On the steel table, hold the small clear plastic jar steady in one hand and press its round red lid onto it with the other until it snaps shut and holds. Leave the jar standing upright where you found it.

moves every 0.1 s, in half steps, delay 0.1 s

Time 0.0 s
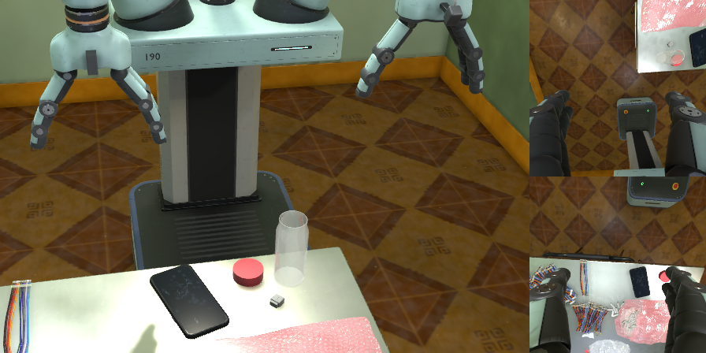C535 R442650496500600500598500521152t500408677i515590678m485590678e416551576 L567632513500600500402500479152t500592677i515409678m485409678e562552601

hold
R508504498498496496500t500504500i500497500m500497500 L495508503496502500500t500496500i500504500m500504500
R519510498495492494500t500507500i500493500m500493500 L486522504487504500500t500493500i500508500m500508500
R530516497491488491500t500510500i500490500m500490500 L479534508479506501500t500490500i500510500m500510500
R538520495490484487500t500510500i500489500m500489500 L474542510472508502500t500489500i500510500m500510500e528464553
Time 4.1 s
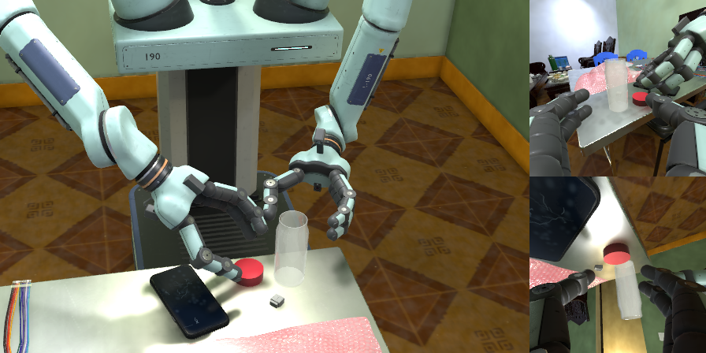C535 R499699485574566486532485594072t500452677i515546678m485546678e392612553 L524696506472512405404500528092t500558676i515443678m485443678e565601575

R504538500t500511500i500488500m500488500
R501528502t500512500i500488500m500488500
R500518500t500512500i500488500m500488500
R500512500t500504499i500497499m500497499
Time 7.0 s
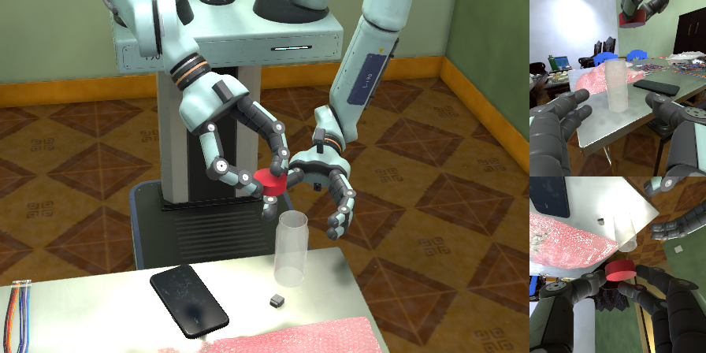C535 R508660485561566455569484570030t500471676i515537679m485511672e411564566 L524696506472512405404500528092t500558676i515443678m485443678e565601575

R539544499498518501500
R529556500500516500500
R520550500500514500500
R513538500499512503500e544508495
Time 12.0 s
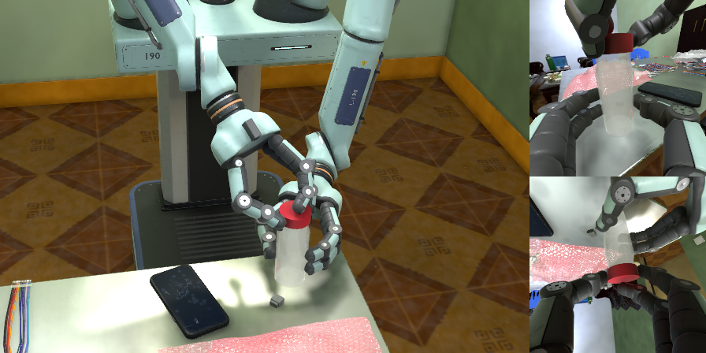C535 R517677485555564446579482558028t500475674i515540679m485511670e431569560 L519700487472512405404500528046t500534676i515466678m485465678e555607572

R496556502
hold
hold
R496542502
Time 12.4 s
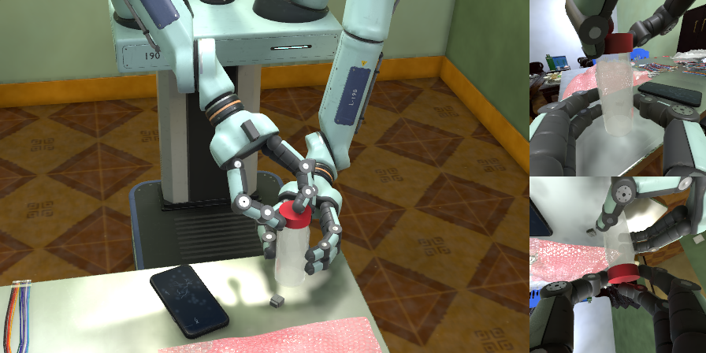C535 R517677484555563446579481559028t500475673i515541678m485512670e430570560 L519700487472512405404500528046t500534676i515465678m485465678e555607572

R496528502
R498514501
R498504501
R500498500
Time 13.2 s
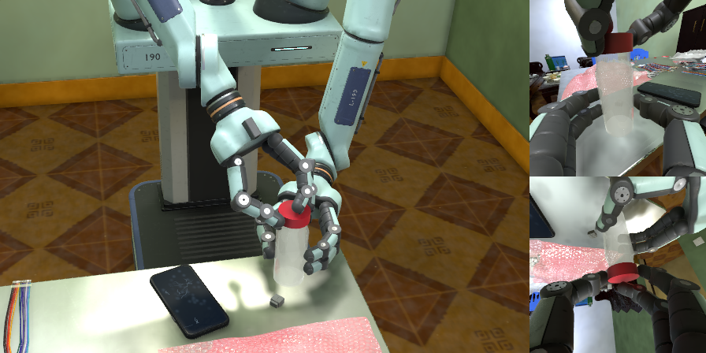C535 R516676485554566447579481558028t500475674i515540679m485511671e432567562 L519700487472512405404500529046t500534676i515466678m485466678e555606572

R500498500
hold
Rt500510497i500484497 Lt500494499i500506499m500506499
R498500501t500501500i500499500 Lt500499500i500500501m500501500
R498502501t500499500i500501500m500501500 Lt500501500i500499500m500499500
hold
R500498500t500499500i500500499m500502500 Lt500501500i500499500m500499500
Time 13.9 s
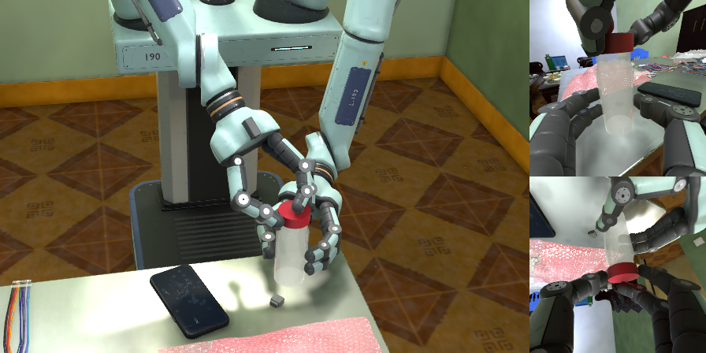C535 R516677485554566447579482558031t500473675i515542679m485511672e432567562 L519700487472512405404500529049t500536677i515464679m485464679e555606572

R501492502i500501500m500502500 Li500499500m500499500
R497484504t500495500i500504500m500506501 L499500503t500505500i500495500m500495500
R493474508t500488501i500507499m500518504 L501498506t500510500i500492500m500492500
R486466513t500484501i500509499m500526505 L505496520t500512500i500490500m500490500
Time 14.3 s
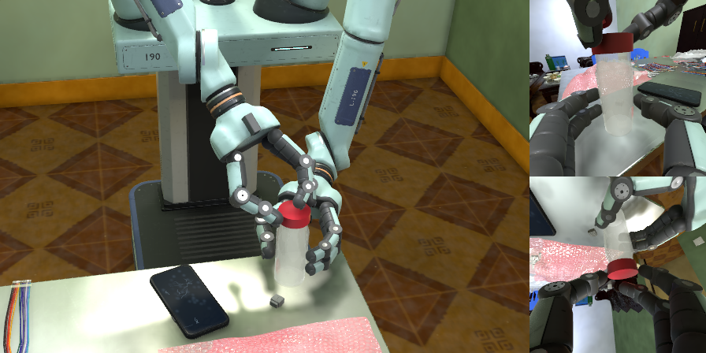C535 R516674485553566447580482558037t500470675i515545679m485515672e432566563 L519700487472512405404500529054t500539677i515462679m485462679e555607572

R481458520t500484501i500509499m500527505 L511494537t500512500i500489500m500489500
R475454527t500486501i500510500m500523503 L517490554t500511500i500488500m500489500
R473454531t500489501i500509500m500517502 L522488565t500510500i500489500m500489500e536484510
R471458532i500505500 L523482571i500493499m500493499e536484511
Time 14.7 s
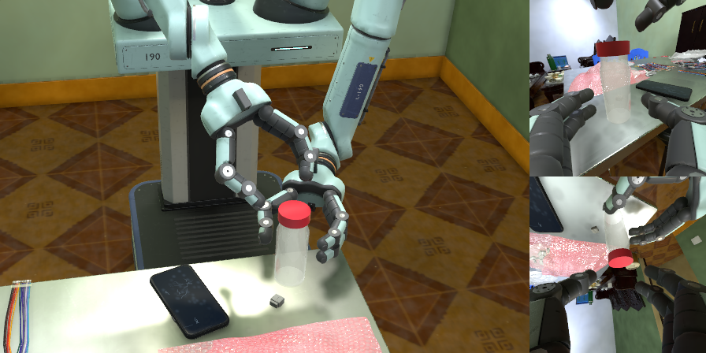C535 R512665490553566447580482558076t500451676i515555679m485544678e428558568 L522699496472513405404500528081t500553677i515449679m485449679e559605573

R469460532 L522480574e537482513
R469464532i500499500 L518478567e533482513
R472470529t500499500i500498500 L517480558i500499500m500499500
R481480520i500497500 L512484539
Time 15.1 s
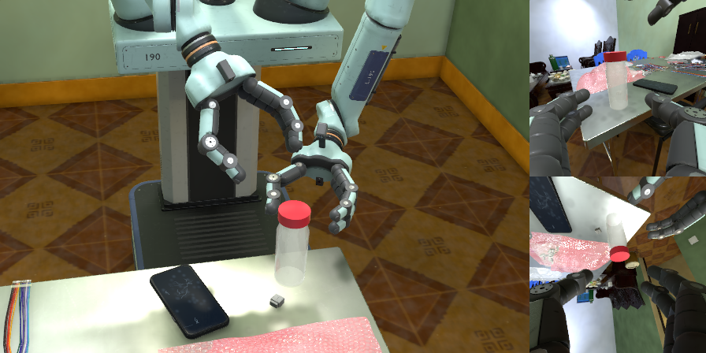C535 R505657496553566447580482558086t500447677i515558678m485552679e422550576 L526695510472513405404500528091t500558677i515444678m485444678e567600576

Ri500496500 L506492517
R498498501
Ri500497500
Ri500497500
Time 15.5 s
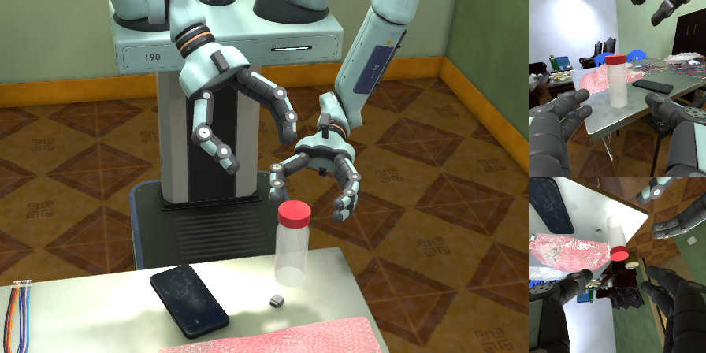C535 R503655498553566447580482558085t500446677i515555678m485552679e419548579 L527693514472512405404500528092t500558677i515443678m485443678e570599577

hold
hold
hold
hold
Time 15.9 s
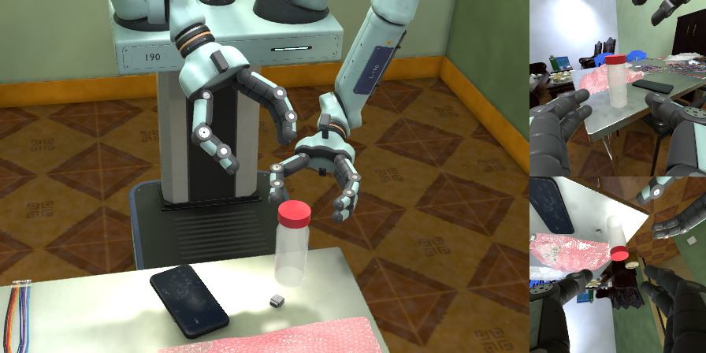C535 R503655498553566447580482558083t500446677i515553678m485552679e419548579 L527693514472512405404500528092t500558677i515443678m485443678e570599577

hold
hold
hold
hold
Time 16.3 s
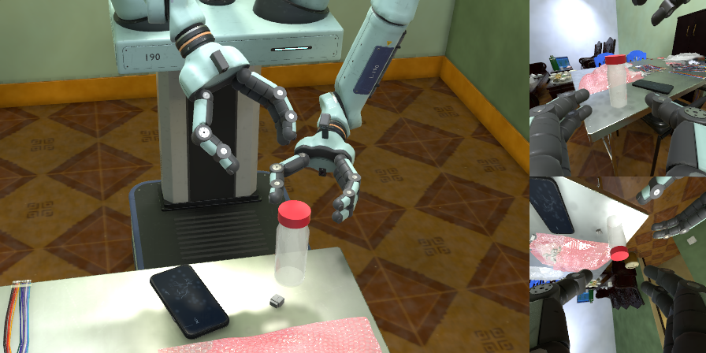C535 R503655498553566447580482558083t500446677i515553678m485552679e419548579 L527693514472512405404500528092t500558677i515443678m485443678e570599577

done
